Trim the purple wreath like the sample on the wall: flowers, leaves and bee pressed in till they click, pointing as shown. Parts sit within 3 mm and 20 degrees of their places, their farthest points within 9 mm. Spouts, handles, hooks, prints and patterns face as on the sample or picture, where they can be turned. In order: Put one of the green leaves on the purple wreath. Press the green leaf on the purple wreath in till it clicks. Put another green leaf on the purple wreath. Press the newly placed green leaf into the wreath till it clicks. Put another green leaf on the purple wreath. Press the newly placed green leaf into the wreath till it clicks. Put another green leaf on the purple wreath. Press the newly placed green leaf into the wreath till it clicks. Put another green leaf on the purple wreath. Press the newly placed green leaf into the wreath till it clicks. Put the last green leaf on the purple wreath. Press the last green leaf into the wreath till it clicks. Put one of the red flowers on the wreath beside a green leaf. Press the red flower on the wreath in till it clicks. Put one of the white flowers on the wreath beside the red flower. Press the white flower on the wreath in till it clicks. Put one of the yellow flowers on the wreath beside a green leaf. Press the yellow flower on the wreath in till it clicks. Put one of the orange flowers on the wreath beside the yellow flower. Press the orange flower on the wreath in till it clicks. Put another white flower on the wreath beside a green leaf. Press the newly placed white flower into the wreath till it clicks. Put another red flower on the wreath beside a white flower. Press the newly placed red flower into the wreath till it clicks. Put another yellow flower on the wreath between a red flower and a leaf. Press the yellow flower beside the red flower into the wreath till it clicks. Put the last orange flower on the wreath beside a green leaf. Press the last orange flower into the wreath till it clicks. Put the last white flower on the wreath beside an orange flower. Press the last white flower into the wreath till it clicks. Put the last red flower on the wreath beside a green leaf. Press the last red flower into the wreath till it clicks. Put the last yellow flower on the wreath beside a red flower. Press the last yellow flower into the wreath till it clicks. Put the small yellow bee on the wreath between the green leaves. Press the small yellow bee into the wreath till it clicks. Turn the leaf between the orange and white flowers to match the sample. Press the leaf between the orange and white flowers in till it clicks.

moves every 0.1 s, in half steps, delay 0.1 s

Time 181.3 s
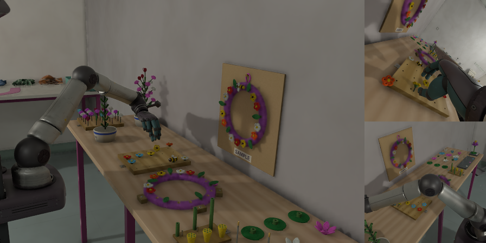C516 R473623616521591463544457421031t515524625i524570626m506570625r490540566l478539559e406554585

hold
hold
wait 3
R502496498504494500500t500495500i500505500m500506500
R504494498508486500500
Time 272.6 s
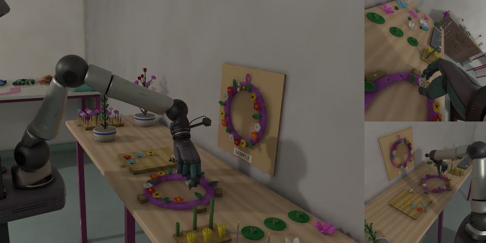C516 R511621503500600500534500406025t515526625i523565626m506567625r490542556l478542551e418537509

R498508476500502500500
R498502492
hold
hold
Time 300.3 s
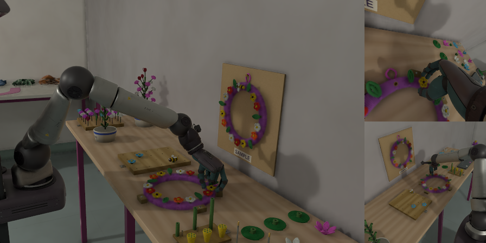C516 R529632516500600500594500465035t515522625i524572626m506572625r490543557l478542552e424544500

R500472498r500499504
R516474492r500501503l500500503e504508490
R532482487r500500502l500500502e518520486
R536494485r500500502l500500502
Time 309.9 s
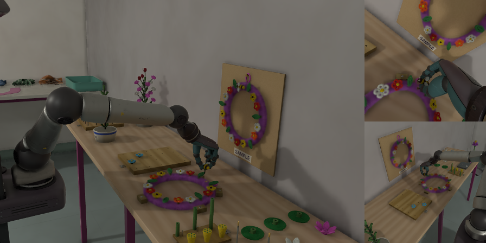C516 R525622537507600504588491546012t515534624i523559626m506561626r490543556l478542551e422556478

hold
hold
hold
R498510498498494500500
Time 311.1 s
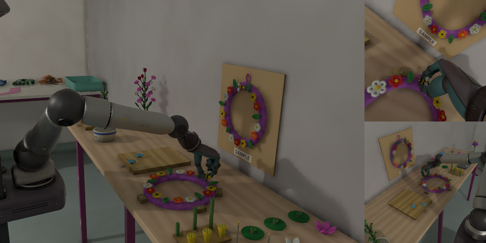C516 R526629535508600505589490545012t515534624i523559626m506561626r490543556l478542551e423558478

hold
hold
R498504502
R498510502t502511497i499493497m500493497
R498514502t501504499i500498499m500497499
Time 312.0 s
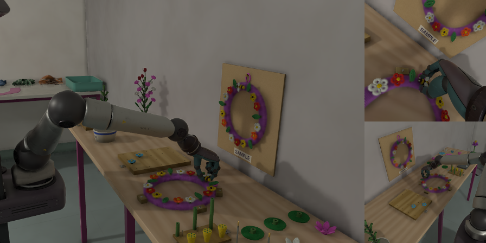C516 R526632535508600504589491545016t515531624i524561626m506563626r490543556l478542551e424559477

R498498500496500508500t500486500i500516500m500514500r500499504l500499503
R498498500496500508500i500511500m500509500r500498507l501498506
R500498500496500508500r500499504l500500503
R500498502496500508500r500501504l500500503
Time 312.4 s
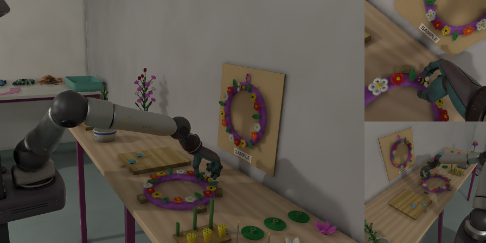C516 R526632535504600502589496545045t515517624i524577626m506577626r490541561l478540556e425559478

R498498502496500508500r500500502l500500502
Rr500500502
hold
R498494500m500500499r500500501l501500501
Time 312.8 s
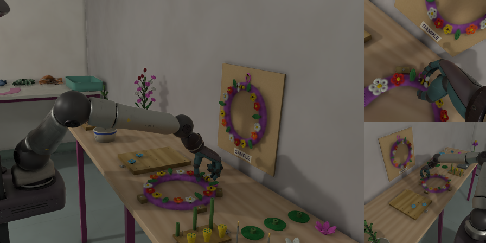C516 R526632535500600500589500545046t515516624i524577626m506577626r490541564l478540558e426559480

R498486500r500499501
R498466500
R498448500r500499501l500499501
R498452500
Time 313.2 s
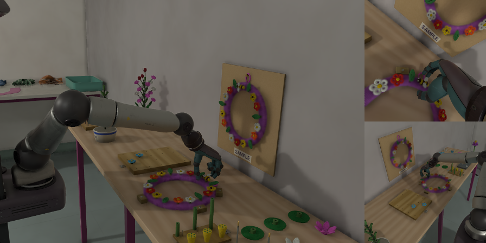C516 R526629535500600500589500545046t515516624i524577626m506577625r490540565l479540559e426559480

R498468500
hold
hold
hold
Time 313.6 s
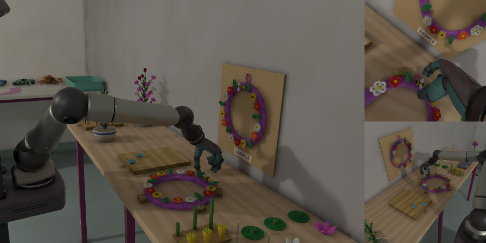C516 R526625535500600500589500545046t515516624i524577626m506577625r490540566l478539560e425557481

hold
R520496508e520514504
R538496517e538524515
R546502519
R538512517
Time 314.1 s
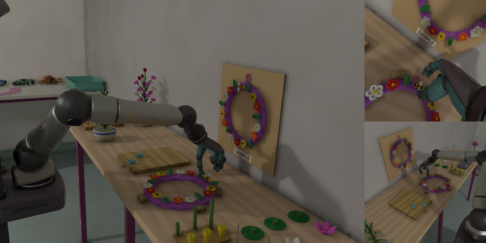C516 R529624536500600500589500545046t515516624i524577626m506577625r490540566l478539560e427558481

R520520508
R508524504
R502528500
R498530502
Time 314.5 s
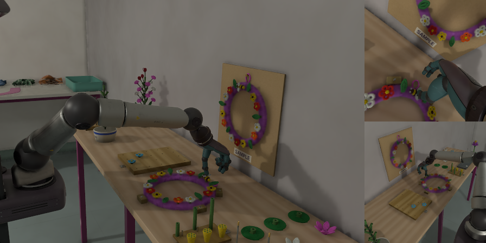C516 R533627538500600500589500545046t515516624i524577626m506577625r490540566l478539560e432561483

R498530500
hold
R498530498t501502501
hold
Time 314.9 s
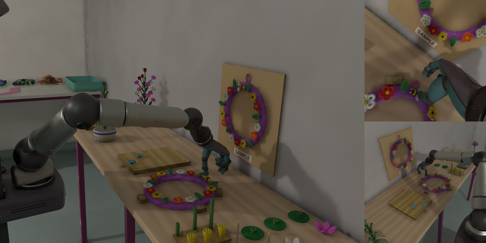C516 R533627538499600500589501545047t514515624i524577626m506577625r490540566l478539560e433562484

hold
R498510496t502503502
R498492496t503503502
R500478498
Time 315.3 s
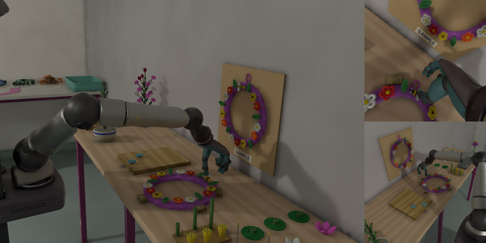C516 R533627538498600499589502545046t514516624i524577626m506577625r490540566l478539560e433562484

R498462498t503495501i500506500m500506501
R492440496t501491500i500508500m500508501e482484496
R482424492t499491499m500507500e474476493
R466414483e460468487
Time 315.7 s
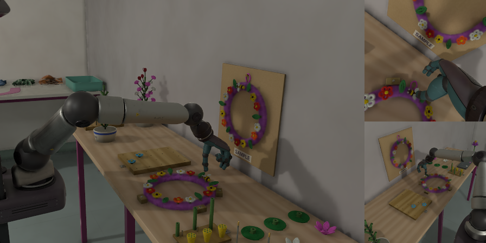C516 R533623538499600500589501545054t517513626i524582626m506582626r490540566l478539560e431560484

R448410475e444458483
R431412467e426454477
R417416458
R411426456
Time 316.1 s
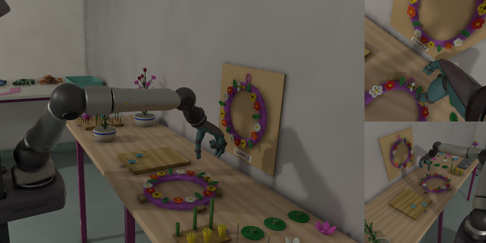C516 R525608533500600500589500545062t515508625i524585626m506585625r490540566l478539560e423554482

R409436454
R419448460
R435462469
R458476481
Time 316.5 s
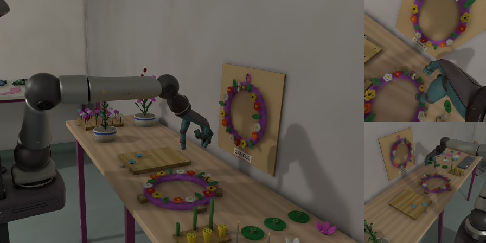C516 R512598526500600500589500545062t515508625i524585626m506585625r490540566l478539560e409547478

R478488490
hold
hold
hold
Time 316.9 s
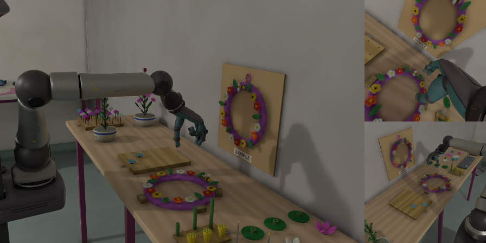C516 R508596525500600500589500545062t515508625i524585626m506585625r490540566l478539560e403545477

hold
Rt500498500i499503500m500495499
Rt500492500i497510500m499479490
Rt499485500i494514500m499465472
Rt500483498i494514499m500466457
Rt500487498i494511498m502480465
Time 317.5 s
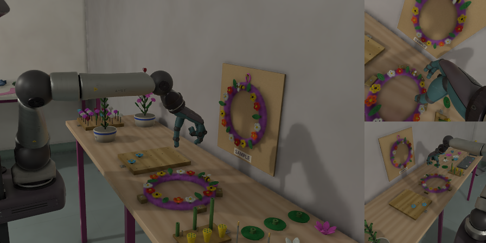C516 R509596525500600500589500545064t515500625i521595626m504563614r490540566l478539560e403545477

hold
Rm500498493
Rm500500494
R496500500t500506501i500495501
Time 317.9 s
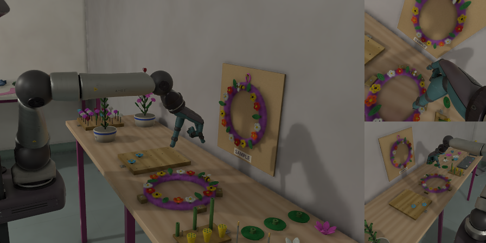C516 R509596525500600500589500545071t515488623i515604624m506544579r490540566l478539560e403545477

R486504500500492500500t500510501i500488501e494510484
R472512497500484500500t500509501e487518472
R452526495500472500500t500507500i500499499e479530456
R436540493500464500500t500503500i500502499e471538443
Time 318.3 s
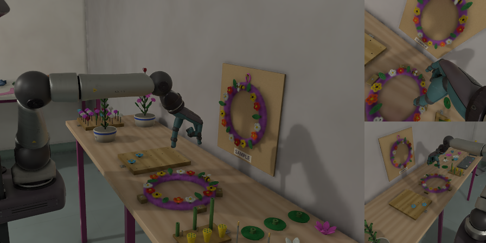C516 R507596525500600500588500548057t515496624i515592626m506544574r490540566l478539560e403546475

R424554491500454500500t500507501i500496501l501500499
R416564490500450500500t500502500i500499500l501500500
R414576490500448500500t500506501i500495501m500500499r500500499l500501499
R414584492500448500500t500509500i500492500m500500497r500500497l500501498
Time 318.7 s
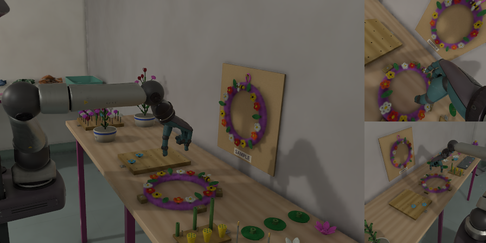C516 R497604523500600500575500566050t515502625i515591626m506544574r490540566l479539559e398553466

R418588492502450500500t500498500i500500499m500499500r500501500l500500501
R424586493502454500500i500503499m500500501r500500501l500500501
R438574495500462500500m500500502
R452560497500472500500e491552468
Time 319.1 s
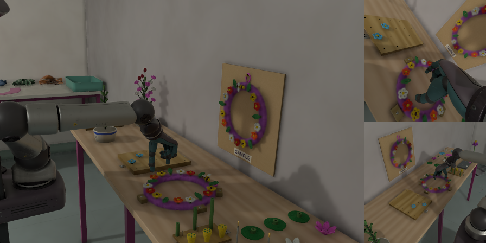C516 R484617522500600500555500584048t515504625i515590625m506543573r490540565l479539559e394564456

R470538497i500501500
R484520500500492502500
R494506500
hold
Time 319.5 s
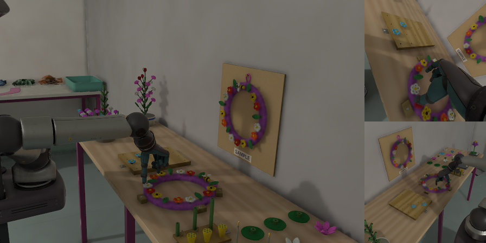C516 R478625521500600500544500590052t515501625i515592625m506544574r490540566l478539559e392571452

R500500500500500500500
hold
R498502502
R500512502
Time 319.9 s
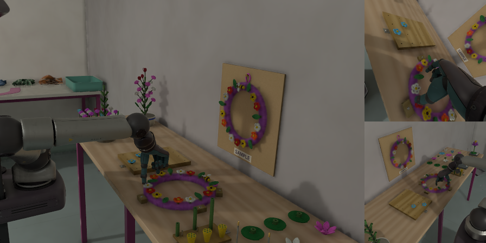C516 R478625521500600500544500590052t515501625i515592625m506544574r490540566l478539559e392571452

R500526502
R500530502
R500528502
R500522502
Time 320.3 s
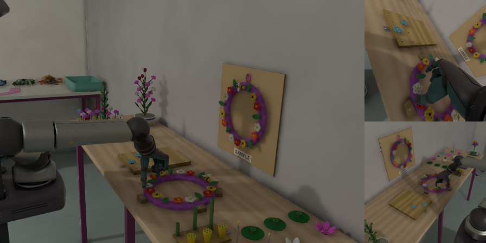C516 R478629521500600500544500590052t515501625i515592625m506544574r490540566l478539559e393572451

R500518502
R498512500
hold
R498502500t499501500
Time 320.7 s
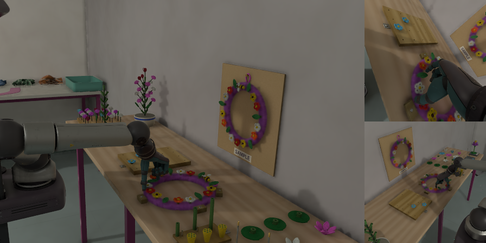C516 R478632521500600500544500590052t516501625i515592625m506544574r490540566l478539559e393573451

Rt499504500i500494500
hold
Rt499504500i500494500
Rt499504500
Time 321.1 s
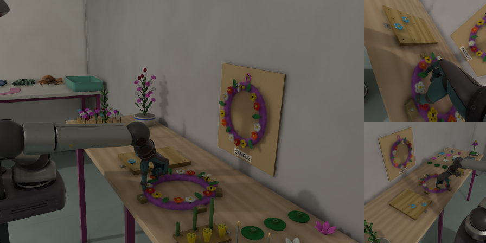C516 R478632521500600500544500590046t515504625i515587625m506544574r490540566l478539559e393573451

Rt499504500i500499500
Rt500504500
Ri500494500
Rt500511500i501486500m500500497r500500498l501500498
Rt501518499i502479498r500500497
Ri502482498m500500497r500500497l501500497
Rt500516499i501484498m500500497r500500497
Rt500502500i500502500m500500503r500500502l500500502
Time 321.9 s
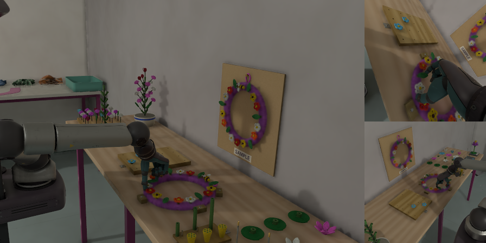C516 R478632521500600500544500590042t515507625i515583625m506544571r490540563l479539557e393573451

Ri500503500r500500502l500500502
Rt500503500
Rr500500502l500500501
Rt500504499
hold
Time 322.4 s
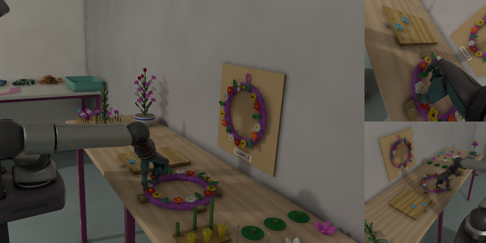C516 R478632521500600500544500590043t515507625i515587625m506544574r490540565l479539559e393573451

Ri500498500
Rt499503500
Ri500497500
Rt499504501
Ri500496501
Rt499504500
Ri500495500
Rt500514499i501485499m500500498r500501498l500500499
Rt502527496i503472496m500500497r500500497l501500497
Rt503538492i504463492m500500497r500500497
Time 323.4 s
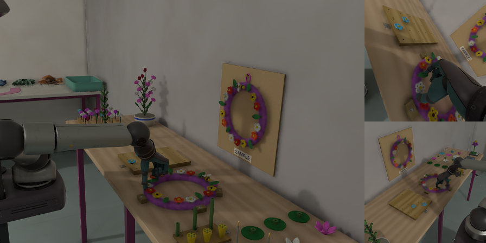C516 R478632521500600500544500590041t515508624i515585625m506544573r490540565l478539559e393573451

Rm500500497r500500497
Rm500500497r500500497l501500498
Rt502534493i502466493m500500497r500500497l500500498
Rt502531494i502469494m500500497r500500497l500500498
Rt502527496i502472496m500500497r500500497l500500498
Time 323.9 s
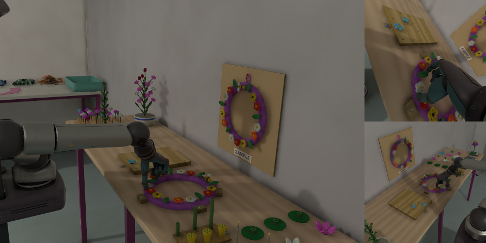C516 R478632521500600500544500590039t515510624i516585625m506544569r490540561l479539556e393573451

Rt502524497i503475497m500500497l500501498
Rt502522497i502478497m500500497r500501498l500501498
Rt502521498i502479498m500500497
Rt502520498m500501498r499501499l500501499
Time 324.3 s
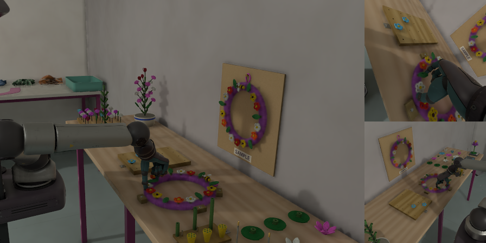C516 R478632521500600500544500590040t515509624i515585625m506544566r491540558l479540553e393573451

Rt502522498i502478498r499501499l500501499
Rt502526497i502475497m500501499
Rt502528496i502472496r500501499l500501499
Rt502530495i502471495r500501499
Rt502531495i503470495r500502499
hold
Rt503530495
hold
Ri502471495
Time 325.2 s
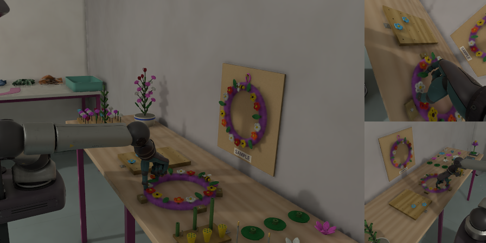C516 R478632521500600500544500590040t515510625i515585625m506545563r490543556l478542551e393573451

Rt502529495
hold
Rt502526496i502474496
Rt501512499i501488499
Rt500499500i500501500
Rt500497500i500503500
Rt500496500i500504500
Rt500493500i500506500m500499504r500499502l500499501
Rt500493500i500504500m500499506r500498506l501498505
Rt500493500r500499504l500498504
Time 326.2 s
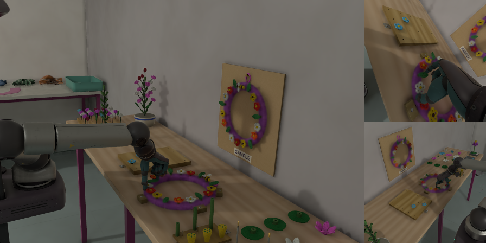C516 R478632521500600500544500590047t515505624i514590625m506545563r490543556l478542551e393573451

Rt500498500i501500500m500500506r500497504l501498504
Rt500501500m500500506r500498504l501499504
Rl501499504
Rl500500503
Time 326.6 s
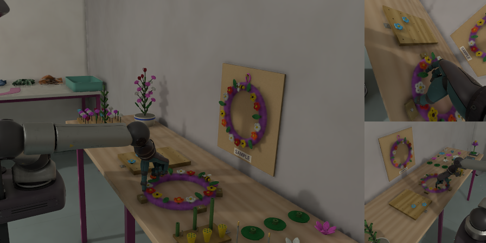C516 R478632521500600500544500590053t515500625i515592625m506544570r490540561l478539556e393573451

Rr500500502
R500490502r500501501
R500478502r500501501
R500466502r500501501
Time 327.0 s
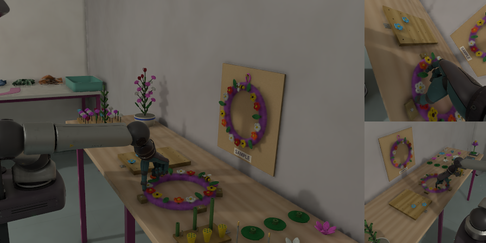C516 R478631521500600500544500590051t515501625i515592625m506544574r490540565l478539559e393573451

R498462500t500502500i500497500
R504466504496502502500t500511500i500487500
R512474512492506504500t500511500
R522480522486516508500t500511500i500488500
